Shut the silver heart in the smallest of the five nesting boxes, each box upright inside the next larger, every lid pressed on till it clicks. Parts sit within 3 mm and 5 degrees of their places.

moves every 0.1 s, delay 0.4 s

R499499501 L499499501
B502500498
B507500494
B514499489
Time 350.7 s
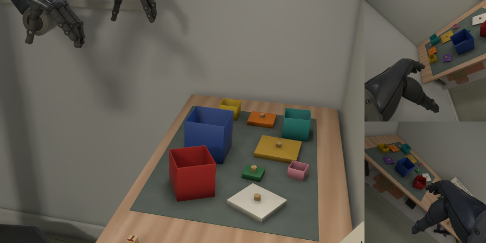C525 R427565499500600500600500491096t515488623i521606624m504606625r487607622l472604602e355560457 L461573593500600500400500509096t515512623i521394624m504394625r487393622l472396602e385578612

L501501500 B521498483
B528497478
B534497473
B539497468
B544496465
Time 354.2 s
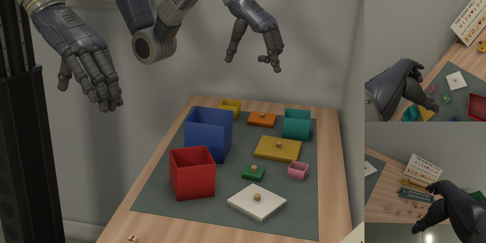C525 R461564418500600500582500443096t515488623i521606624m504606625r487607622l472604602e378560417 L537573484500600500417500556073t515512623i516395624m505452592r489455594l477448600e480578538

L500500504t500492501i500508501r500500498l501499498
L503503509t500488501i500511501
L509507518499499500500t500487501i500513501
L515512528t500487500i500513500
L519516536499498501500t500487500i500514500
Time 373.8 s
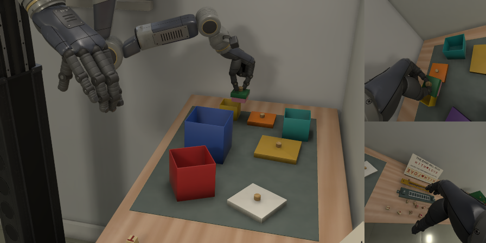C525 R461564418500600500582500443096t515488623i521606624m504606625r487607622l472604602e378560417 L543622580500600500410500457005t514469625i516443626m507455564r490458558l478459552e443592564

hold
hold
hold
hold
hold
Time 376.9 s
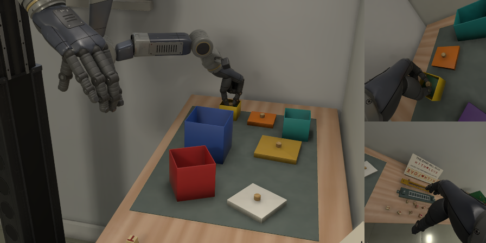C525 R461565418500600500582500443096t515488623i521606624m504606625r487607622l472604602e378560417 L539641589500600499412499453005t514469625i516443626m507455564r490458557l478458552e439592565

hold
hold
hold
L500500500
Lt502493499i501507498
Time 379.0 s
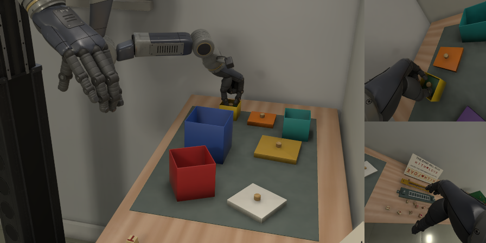C525 R461565418500600500582500443096t515488623i521606624m504606625r487607622l472604602e378560417 L539640589500600499416499446011t514472625i515434626m507457570r490459563l478461557e439592565

Lm500500502r500501501l500500501
Lm500499502
L499499501t501502499i500498499
L498495499500501500500t501506499i500494499
L494491494500503500500t500506500
L485491484500507500500
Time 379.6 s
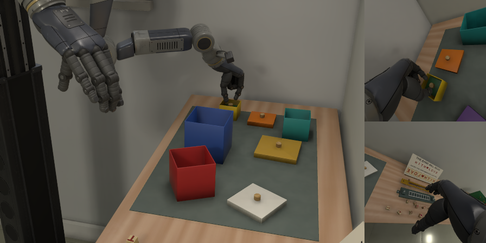C525 R461565418500600500582500443096t515488623i521606624m504606625r487607622l472604602e378560417 L539637589500600499416499446011t514472625i515434626m506457574r490460566l478461559e439592565

L477493474501512499500
L471499466501515499500
L469506463500516500500
L471513466500515501500
L476516472500513500500
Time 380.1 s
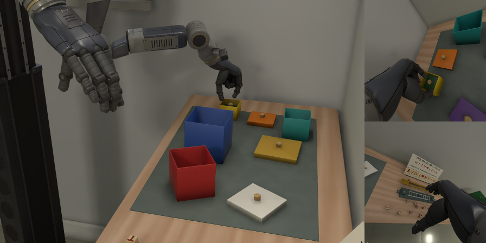C525 R461565418500600500582500443096t515488623i521606624m504606625r487607622l472604602e378560417 L533633582500600499410500456021t515478625i516428625m506456575r490460566l478461559e431591567

L485515483499508500500
L493513492499504500500
L497508498
hold
hold
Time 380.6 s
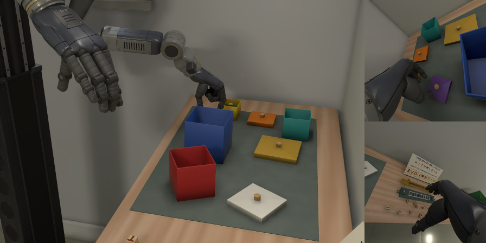C525 R461565418500600500582500443096t515488623i521606624m504606625r487607622l472604602e378560417 L520639566500600500402500479021t515478625i516428625m506456575r490460566l478461559e417586575

hold
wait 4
L501504501t500493500i499503501
L502509500
L502511500t500493500i499504500
L500510501t500494500i500507500
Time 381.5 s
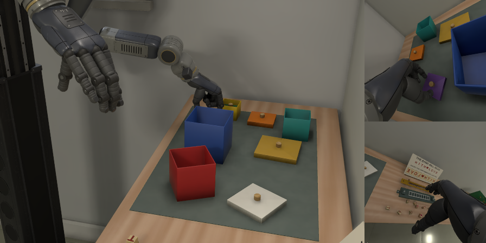C525 R461565418500600500582500443096t515488623i521606624m504606625r487607622l472604602e378560417 L519641565500600500402500480021t515478625i516428625m506456575r490460566l478461559e416585575

L499506501t500495500i501507500
L499502501t500495500i501507500
Lt500500499i501508500
Li500507499
Li501508499
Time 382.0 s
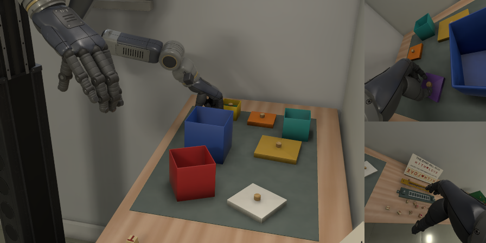C525 R461565418500600500582500443096t515488623i521606624m504606625r487607622l472604602e378560417 L520646565500600500402500480010t515470625i515434626m506456575r490460566l478461559e417586575

Lt500498500i500504499
Lt501493499i501506498m500500498r500500499l501500499
Lt501490498i501507498m500500497r500500497l501500497
L499497501i501508498m500500497
L499493501t501494498i501506498m500500497r500500497
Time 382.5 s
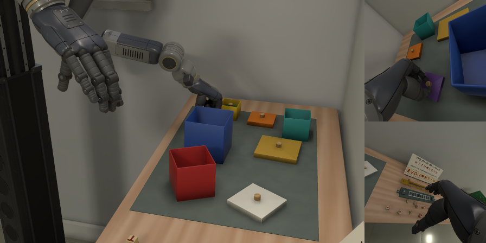C525 R461565418500600500582500443096t515488623i521606624m504606625r487607622l472604602e378560417 L520646565500600500402500480006t515470624i516442626m506456575r490460566l478461559e417586575

L502485504500499500500i501505498m500500497r500500497l500500498
L506475509500498500500t500495499m500500497r500499498l500499498
L512470516500496500500
L518471525500493500500
L524475531500491500500
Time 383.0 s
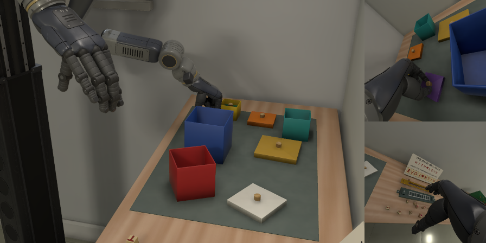C525 R461565418500600500582500443096t515488623i521606624m504606625r487607622l472604602e378560417 L520643565500600500402500480004t515469624i516443626m506456570r490460562l479461556e417586575

L526481535500490500500
L525489534500490500500
L523497531500491500500
L517503524501493500500
L508507513501496500500
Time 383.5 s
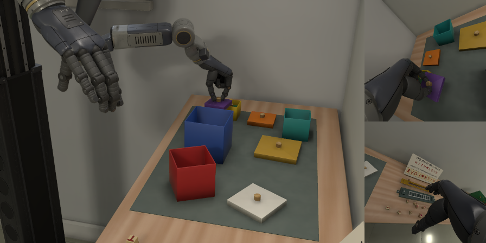C525 R461565418500600500582500443096t515488623i521606624m504606625r487607622l472604602e378560417 L531629579500600500406500466005t515469624i516442626m506456568r490459561l479460555e429590568

L502506505
hold
L499500501
hold
hold
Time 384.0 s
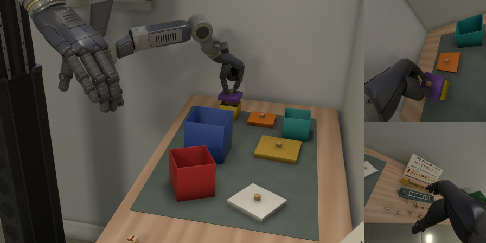C525 R461565418500600500582500443096t515488623i521606624m504606625r487607622l472604602e378560417 L539630589500600500410500456005t515469624i516442626m506456568r490459561l479460555e439592564

hold
hold
hold
L499500500
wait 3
L500505500500498500500
L500510500500497500500
L500511500t502494499
L499509501
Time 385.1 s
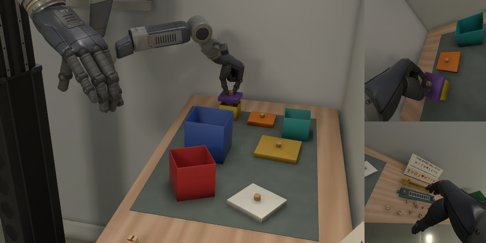C525 R461565418500600500582500443096t515488623i521606624m504606625r487607622l472604602e378560417 L539630589500600500410500457005t515469624i516442626m506456568r490459561l479460555e439592565

L499505501
hold
hold
L499505501
L499510501
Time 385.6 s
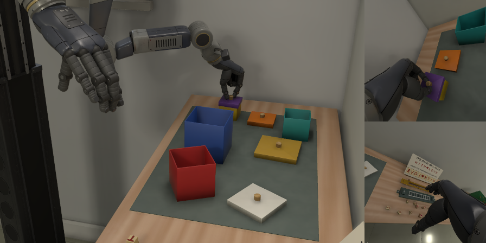C525 R461565418500600500582500443096t515488623i521606624m504606625r487607622l472604602e378560417 L539635589500600500411500454004t515468625i516442626m506456568r490459561l479460555e438592565

L499512501
L499514500
Lt500495499i501506499
hold
L499507501t500494498i501507498m500500499r500499499
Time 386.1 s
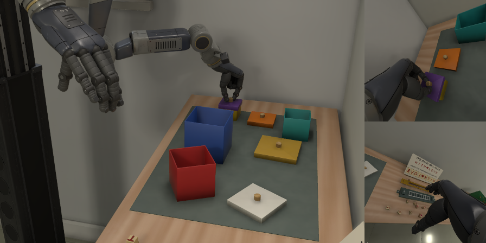C525 R461564418500600500582500443096t515488623i521606624m504606625r487607622l472604602e378560417 L539637589501600500411501454004t515469625i516443625m506456568r490459561l479460555e438592565

L499502501t500493498i501507498m500500498r500499498l500500499
L499499500t500492498i501508497
L498496500t501491498m500500498r500499498l500499498
L499492500m500500498
L501487499t501494499i501505499m500500499
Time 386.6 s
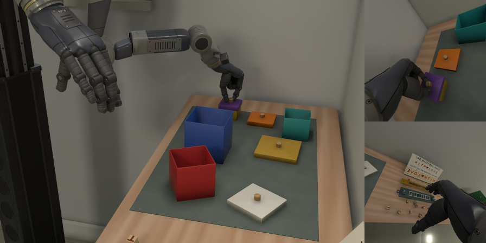C525 R461565418500600500582500443096t515488623i521606624m504606625r487607622l472604602e378560417 L539637589501600500411501454005t515469625i516443626m506456568r490459560l479460554e439592565

L509480493500499500500t501495499m500500501r500500501l501501501
L519475487r500501501
L528473481500498500500m500500502r500501502l501501502
L533475476l500500501
L535477474500498500500t501494499i501506498
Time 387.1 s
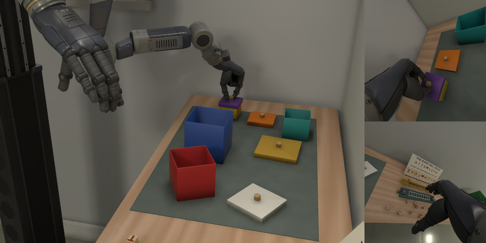C525 R461564418500600500582500443096t515488623i521606624m504606625r487607622l472604602e378560417 L540633589500600500411500454005t515469625i516443626m507456565r490458558l478459552e441592564

L536479474500497500500t501493498i501507497
L537482473i501508497m500500499r500500499l500500499
L537485473500498499500t501492498m500500498r500499498
L538487473500497499500l500499498
L538490472m500500498
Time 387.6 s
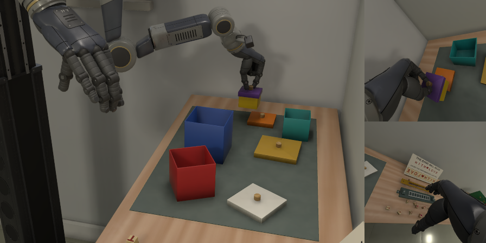C525 R461565418500600500582500443096t515488623i521606624m504606625r487607622l472604602e378560417 L557620576500600500413500451005t515469625i516443626m507456567r490459560l479460554e461590558

L534496474500498500500r499500499
L529501479
L518505487500499499500
L507508495
L501506499
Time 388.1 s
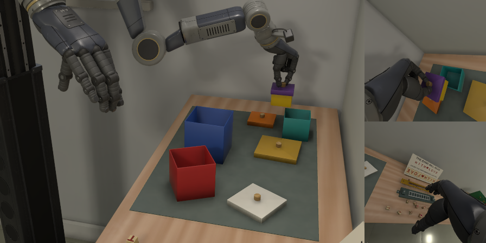C525 R461565418500600500582500443096t515488623i521606624m504606625r487607622l472604602e378560417 L578613561500600500415500447005t515469625i516443626m507456565r490458558l478459552e481581550

hold
hold
hold
hold
hold
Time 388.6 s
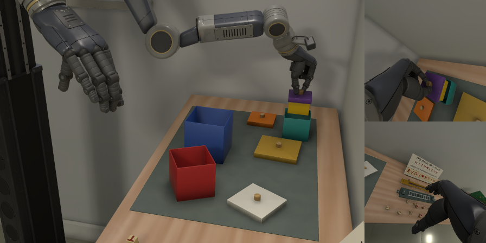C525 R461564418500600500582500443096t515488623i521606624m504606625r487607622l472604602e378560417 L586616555500600500416500446005t515469625i516443626m507456565r489458558l478459552e485579549

L499504501499500500500
L499512502
L498521502499499499500
L499527501
L499526501
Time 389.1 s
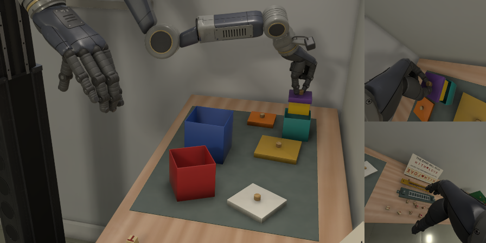C525 R461565418500600500582500443096t515488623i521606624m504606625r487607622l472604602e378560417 L586616555500600500416500446005t515469625i516443626m507456565r489458558l478459552e485579549

L499521501
L499518500
L499516500
L498512500
L498507501
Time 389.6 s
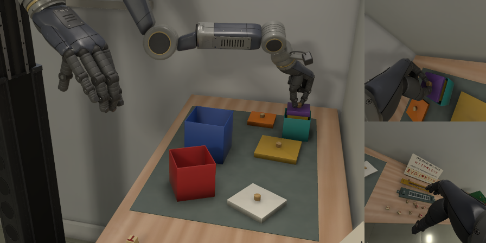C525 R461564418500600500582500443096t515488623i521606624m504606625r487607622l472604602e378560417 L586629556501600499416500445005t515469625i516443626m507456565r489458558l478459552e484580550

L499503501
hold
hold
Lt501494498i501506498
Lt500498500i500502500
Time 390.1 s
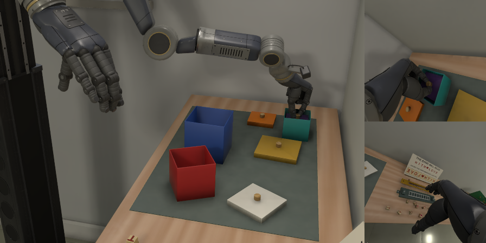C525 R461564418500600500582500443096t515488623i521606624m504606625r487607622l472604602e378560417 L585636556501600499416500445004t515469625i516443626m507456565r489458558l478459552e484580551

Lt500501500i500499500
Lt500502500i500498500
Lt500503500i500497500
Lt500504500i499496500
Lt500510500i499485499m500501503r500502503l500500502
Lt500507500i499483499m500502504r501503504l501503503
Lt500504500i499485499m500503505r500501506l501502504
Li500497500m500500506l500500502
Li500503501r500499503l500500502
